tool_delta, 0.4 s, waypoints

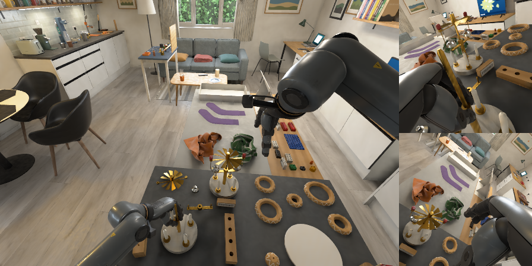R 175 307 379, 0 100 0, 17 0 98, 96, tips 17 -13 122, 29 106 123, 6 107 125, -18 107 121. L -85 673 330, 36 93 -6, -49 13 -86, 6, tips 17 -35 123, 24 -58 124, 6 -57 125, -14 -43 56. Base. Camera 792, 0 62 79, 100 0 0

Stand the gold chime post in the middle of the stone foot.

R500502501500500500500 L500500502470511577494t504467484i499518492m500519489r500500500 B500500500
